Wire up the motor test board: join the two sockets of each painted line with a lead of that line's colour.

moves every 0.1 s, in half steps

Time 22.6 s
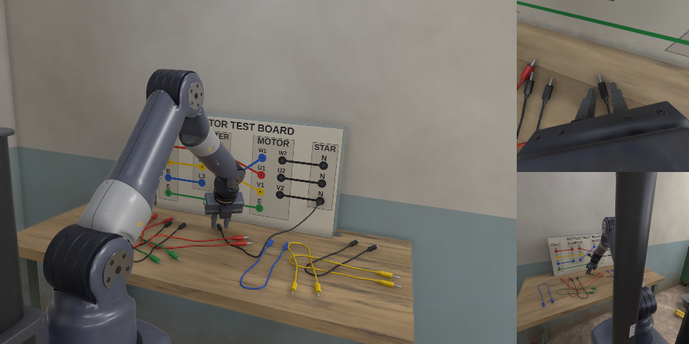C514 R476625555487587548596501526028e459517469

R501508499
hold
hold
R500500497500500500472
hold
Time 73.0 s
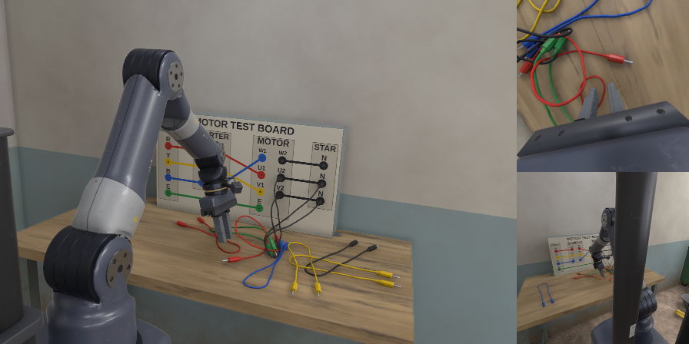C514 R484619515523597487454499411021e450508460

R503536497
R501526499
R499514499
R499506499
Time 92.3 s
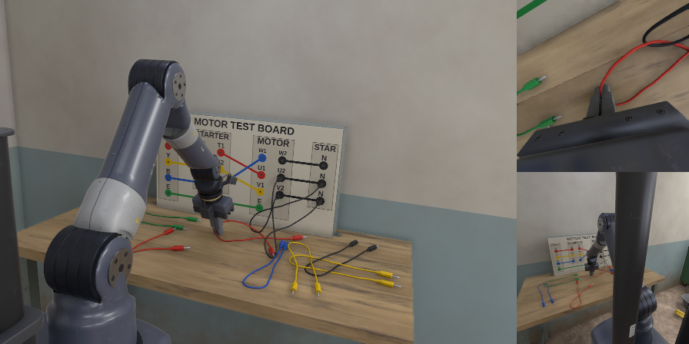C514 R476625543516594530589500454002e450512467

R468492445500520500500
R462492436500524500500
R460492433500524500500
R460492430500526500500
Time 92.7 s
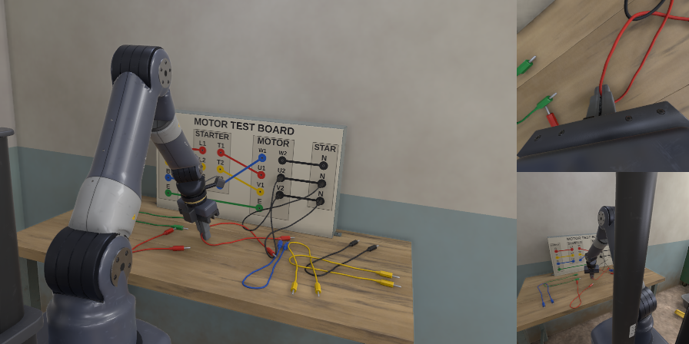C514 R468624529521594527579500439002e445506459

R460492430500526500500
R462496430499528501500
R465498428499530501500
R467498426500530500500
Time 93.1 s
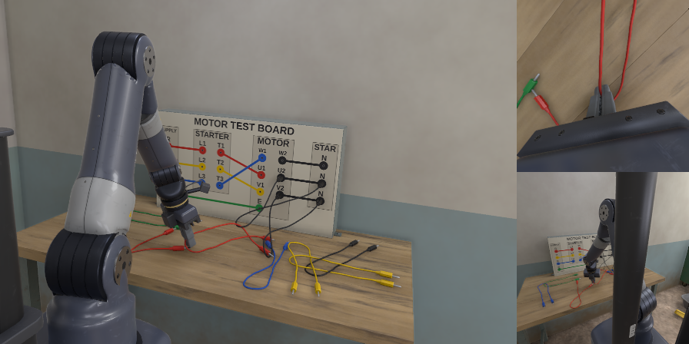C514 R460623514526594521564499423002e439501451

R470498426500530500500
R468500425500532500500
R470500426500532500500
R470500426499532501500
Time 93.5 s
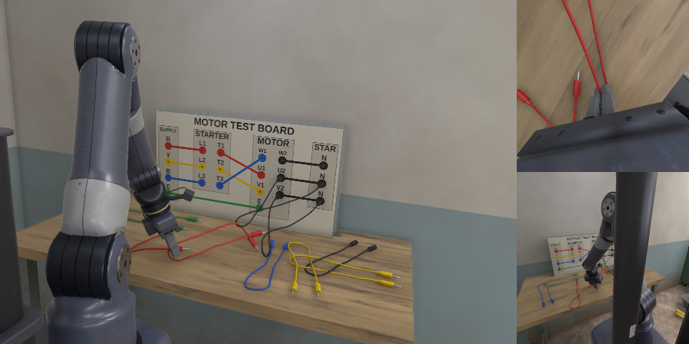C514 R453623498531594515545499411002e434498442

R470500426499532501500
R467502426500532500500
R467502429501530501500
R467504429500528503500
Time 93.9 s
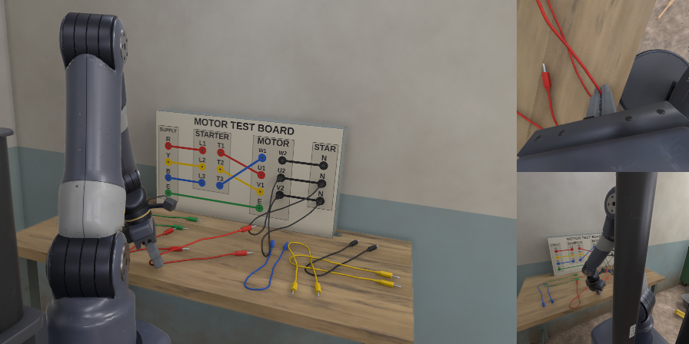C514 R445623482534594508523500403002e431496435

R465506428499526501500
R465506430499524501500
R467506437499524501500
R475504452500518500500
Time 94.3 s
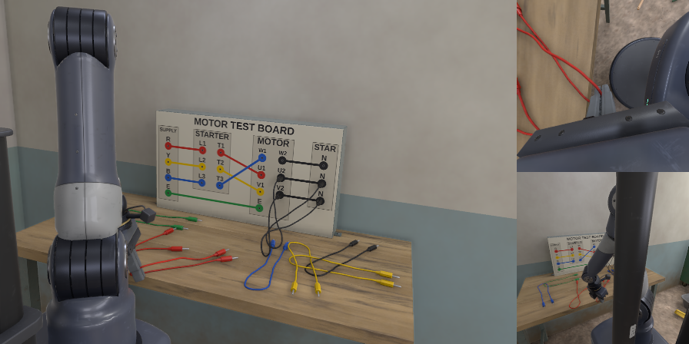C514 R438624468535594501505500400002e429494429

R485504470500510500526
R494502486499506501500
hold
hold
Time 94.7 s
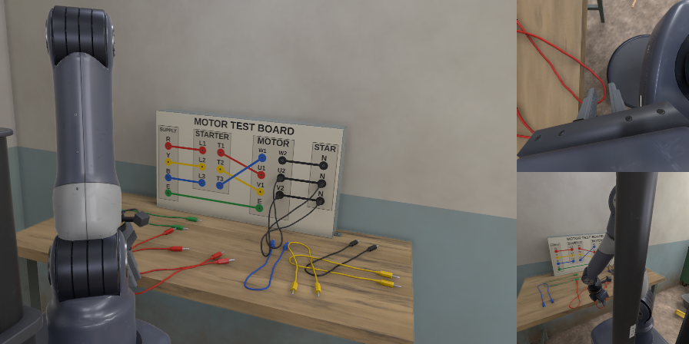C514 R437624465534594500501499400027e429494428

hold
R501500499
R501496499
R500480500
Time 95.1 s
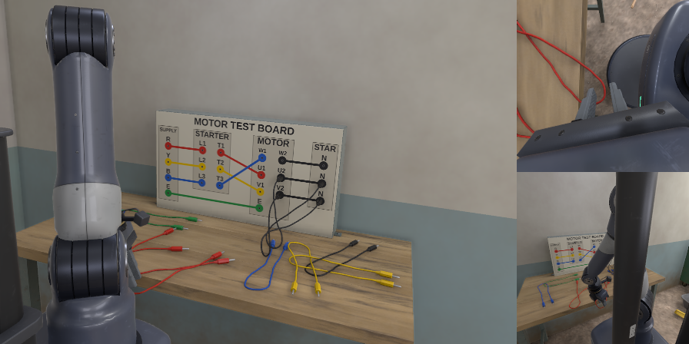C514 R437624465534594499501499400028e429494428

R500458500
R501426499
R501404499
R501416499
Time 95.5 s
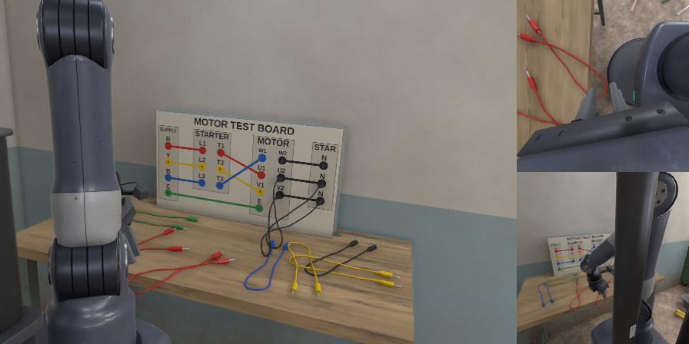C514 R437607465534594500501500400028e435493410

R501444499
R500472500
hold
hold
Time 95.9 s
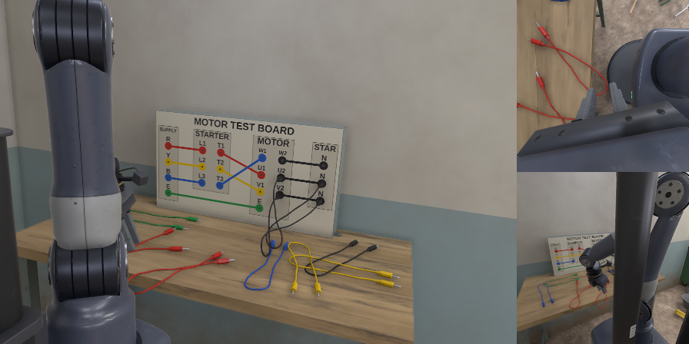C514 R437602465534594500501499400028e437494403

hold
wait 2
R501500501
R501500504
hold
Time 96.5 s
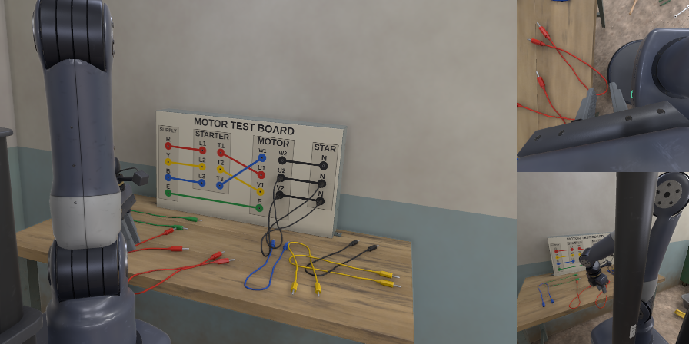C514 R437602466534594500501499400028e437493403

hold
R501500499
R501500501
R503500514
R504500530501502499500
R507502555503506497500
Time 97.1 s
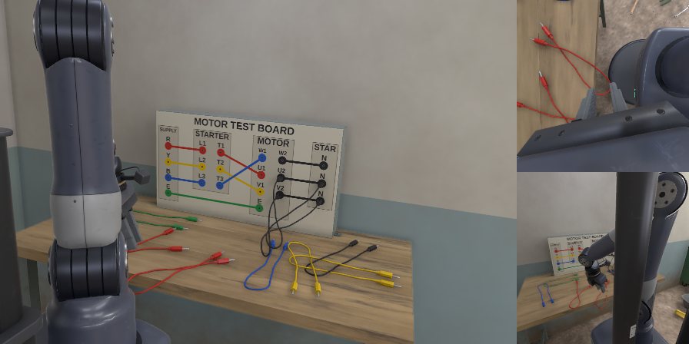C514 R437602469535594500500500400028e435493406

R509502578504508496500
R512502592503508494500
R512502598504508496500
R512502601504508496500
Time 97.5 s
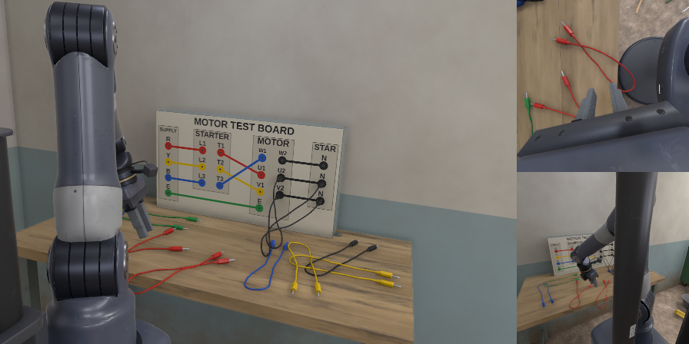C514 R439603488538593500494502400028e431494425

R513502602506508494500
R512504601504508493500
R512504601504508493500
R512504601504508496500
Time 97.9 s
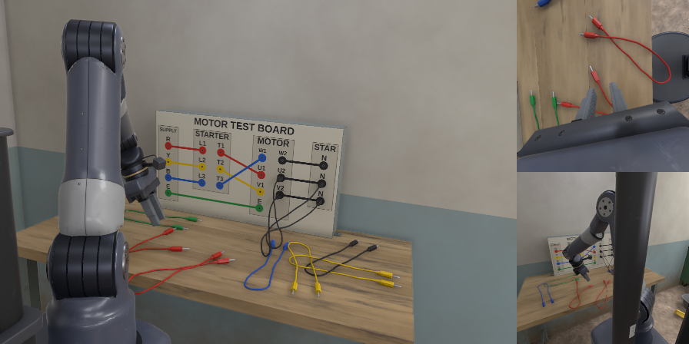C514 R442604510542591499488505401028e428499444

R512504601504510496500
R512504601506510494500
R512504601504508493500
R512506598503508494500
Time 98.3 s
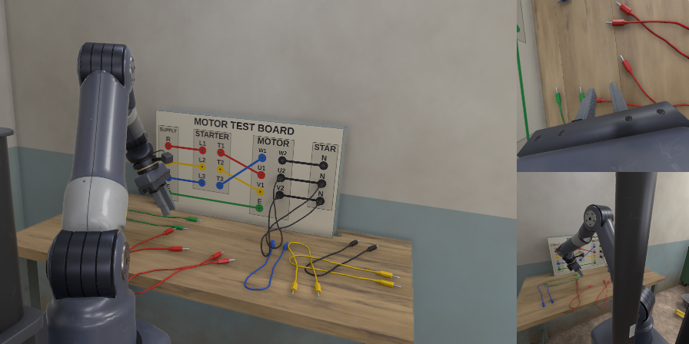C514 R444605533545589498481508402028e427508462

R512506598503508494500
R513506599506508494500
R510506596506508494500
R512506592503508494500
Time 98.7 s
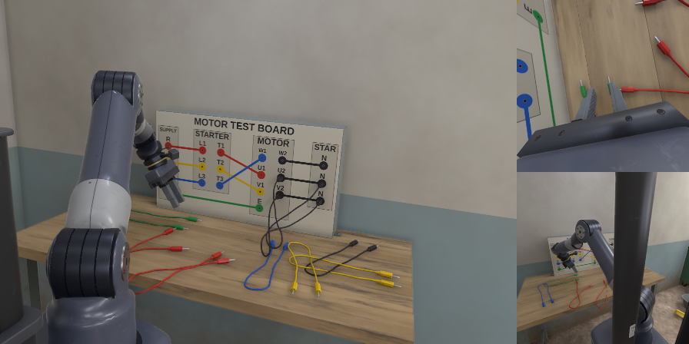C514 R447607554549587497475511404028e427521479

R511506585503508494500
R508502562504506496500
R505500537
R503498517
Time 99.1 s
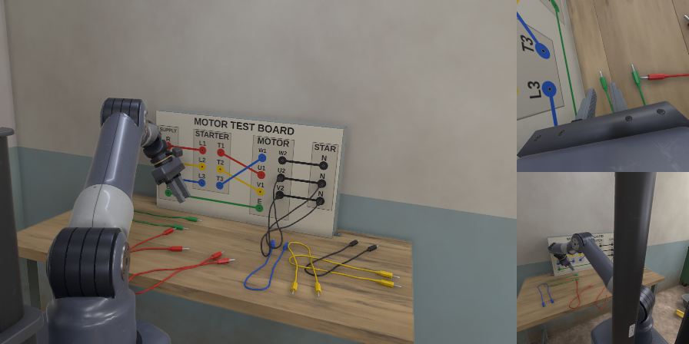C514 R448608569551586496471513405028e427535490

hold
hold
hold
hold
hold
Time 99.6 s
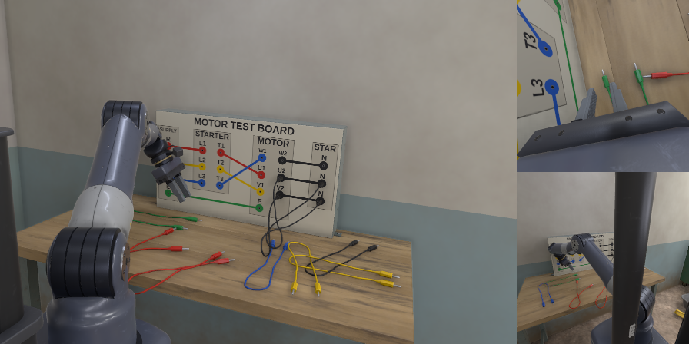C514 R448608570551586496471513405028e427536490

R501496496
hold
R500496497
hold
hold
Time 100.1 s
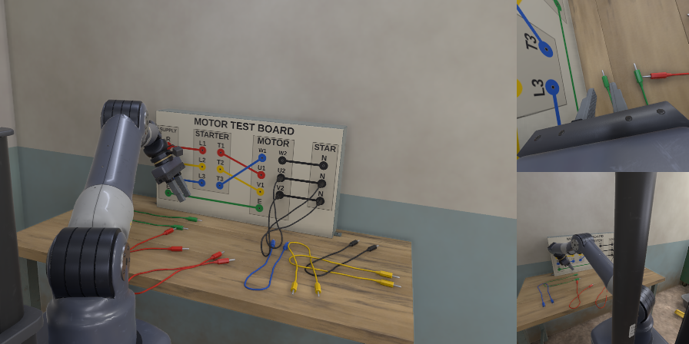C514 R448608569551586496471513405028e427535490

R506506497497498500500
R511516497493494501500
R520528497489488503500
R525538497486484503500
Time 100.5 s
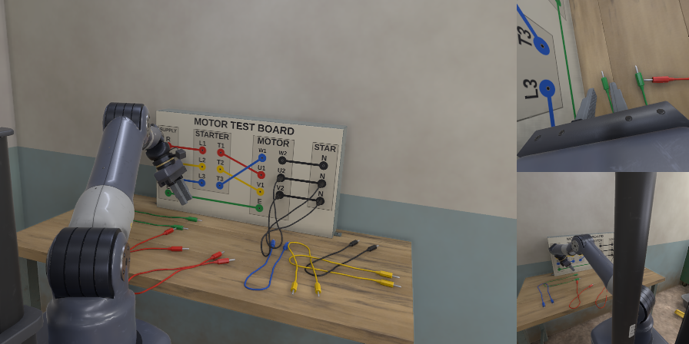C514 R450612569551586495476508403028e428538491

R524544499486484503500
R518544499489488503500
R511540497494492503500
R504532499
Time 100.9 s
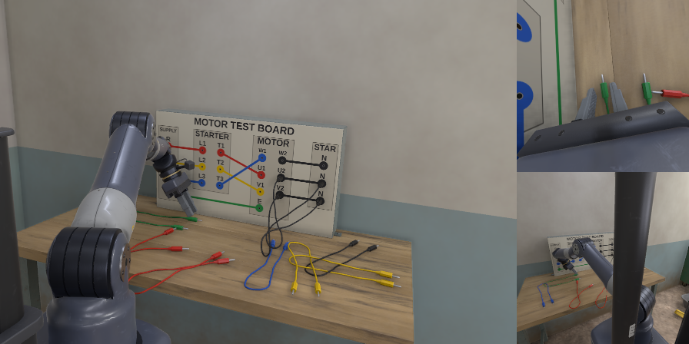C514 R454621569550586492485500401028e430542494

R501524499
R501514499
hold
R501500496
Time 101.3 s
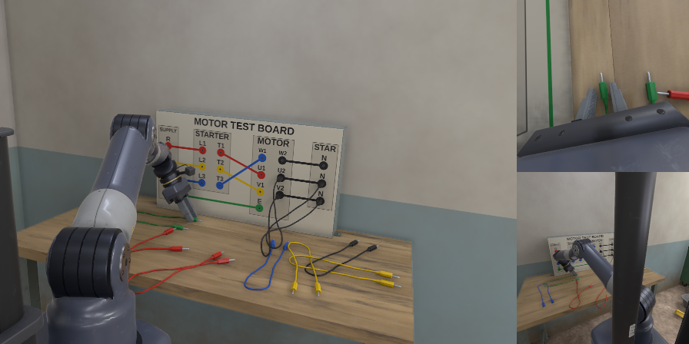C514 R454625569549587492485500401028e430544495

hold
hold
R500496500500500500472
hold
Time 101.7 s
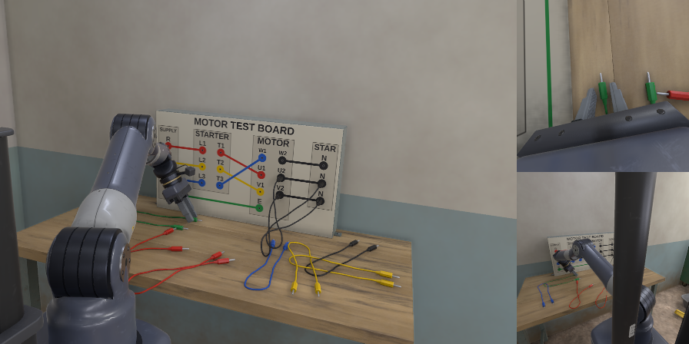C514 R454625569549587492485500401027e430544495

hold
hold
hold
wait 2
R501490496
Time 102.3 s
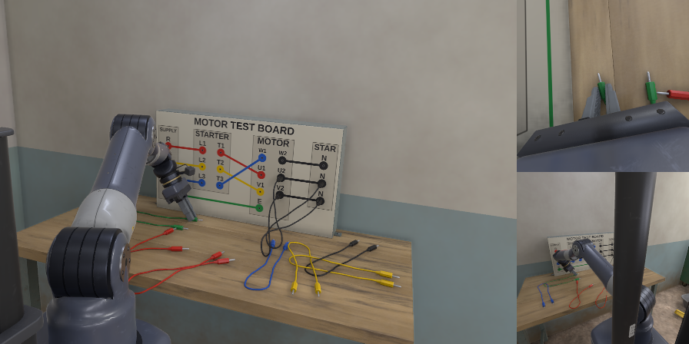C514 R454625569549587492485499401012e430544495

R501478496
R503462494500498500500
R506454489500494500500
R513454476500488500500
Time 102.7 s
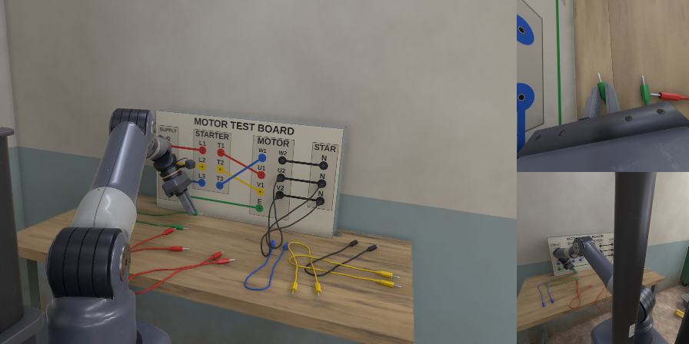C514 R455618568550587493487499401012e430539492

R522460465497480500500
R531468464497472500500
R540474466497466500500
R546476472497464500500
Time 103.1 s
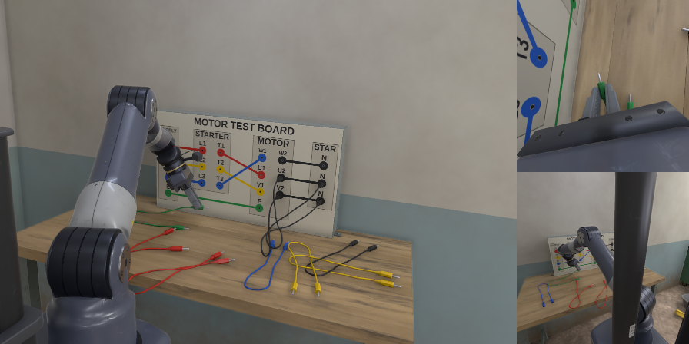C514 R461611561550586501507498400012e433526483

R548478481497464500500
R550478485497464500500
R550480488499464499500
R551480489499464499500
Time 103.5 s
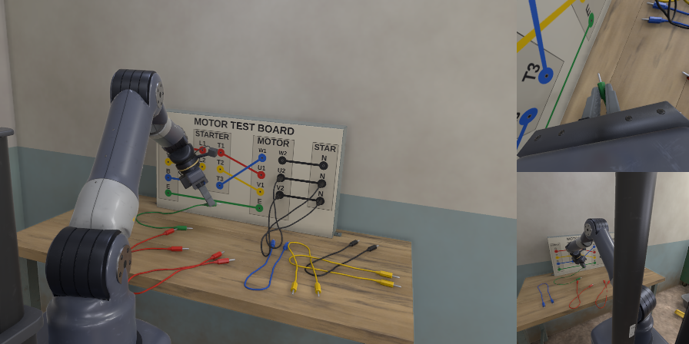C514 R471607558548587513534496406012e438517475

R550480491499464499500
R550482491499464499500
R550484491497464497500
R552484491497462497500
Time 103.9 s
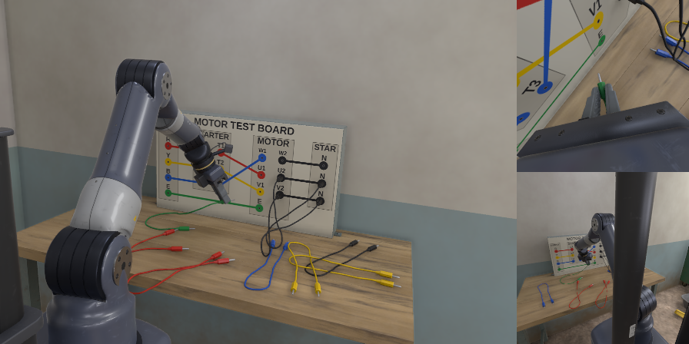C514 R482604556544586525558493419012e444512468

R550484493499464499500
R550486491499464499500
R548486489499464499500
R548490486497464497500
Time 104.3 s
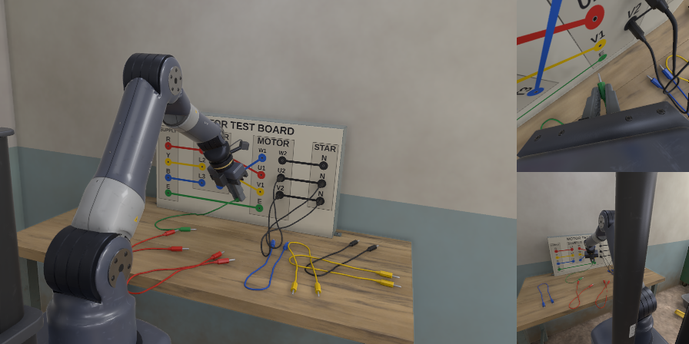C514 R493601555536586535578492438012e450509463

R547490488497464497500
R544490488500464497500
R540492486500468497500
R530496488500476497500
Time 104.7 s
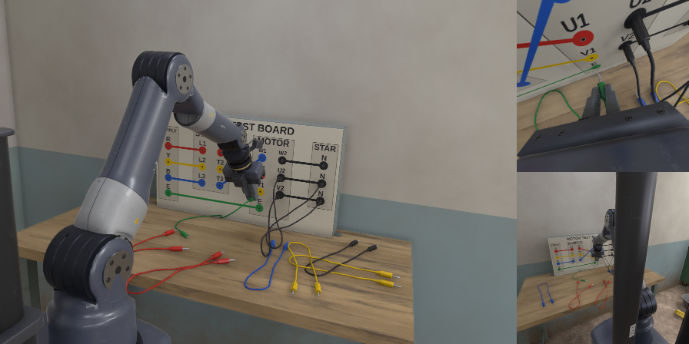C514 R503599552528586542591490460012e455508459

R517498492499486499500
R507498496499492499500
hold
hold
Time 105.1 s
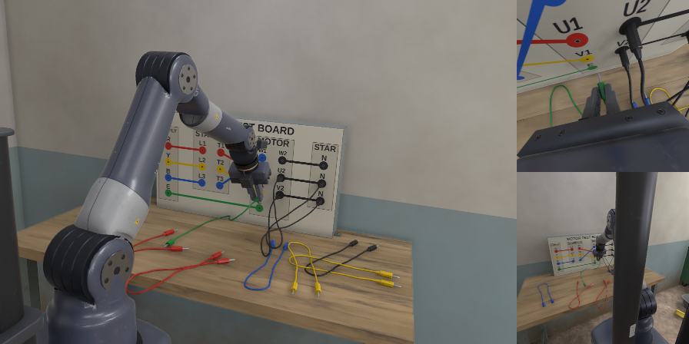C514 R505599551525586544594489467012e457508458

hold
hold
R500500497
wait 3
R497512503
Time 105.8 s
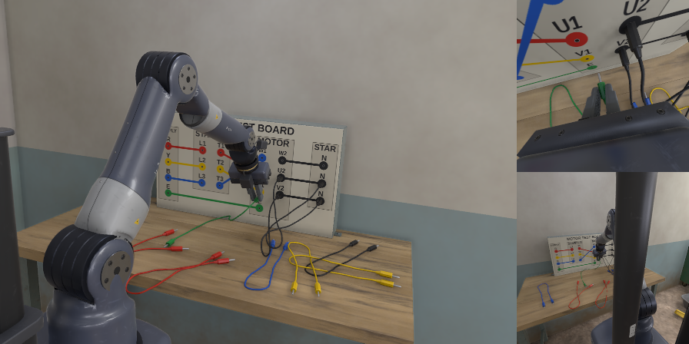C514 R505599551525586544594489467012e457508458

R494528508
R493546515
R493554518
R496546521
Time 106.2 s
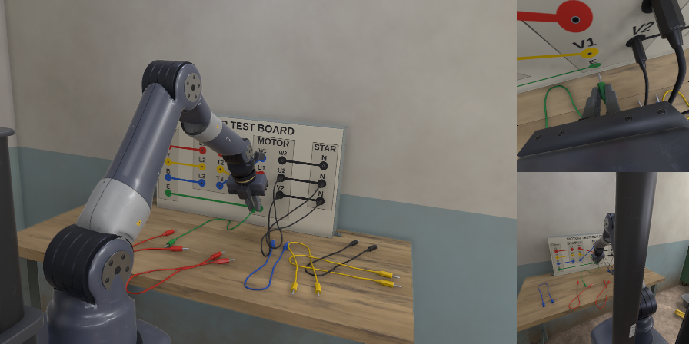C514 R503610555525586544594489467012e458512464

R500526523
R505512523
R507502518
R504498513
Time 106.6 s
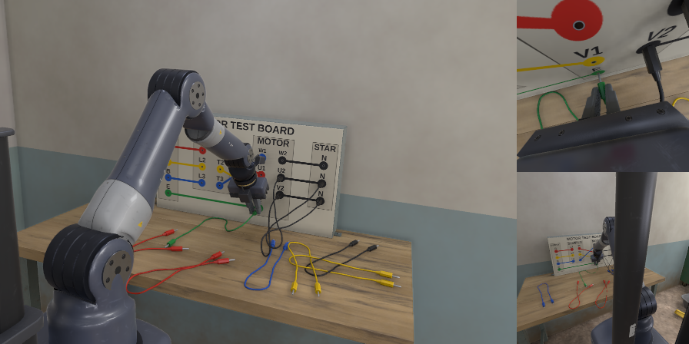C514 R504613559525587543594489467012e460516468

R503496509
hold
R503496509503500500500
hold
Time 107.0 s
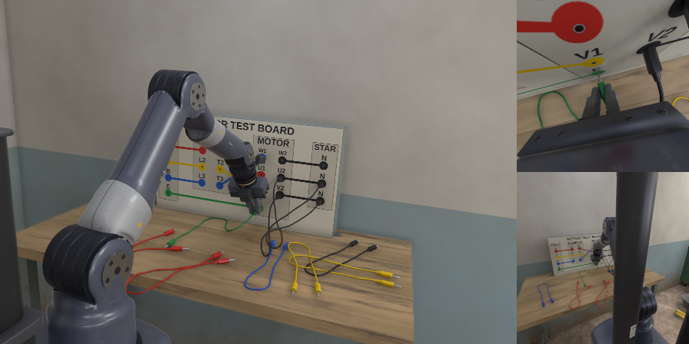C514 R504613559525587542594489467012e460517469

hold
R501498501
R497496494
R499496493
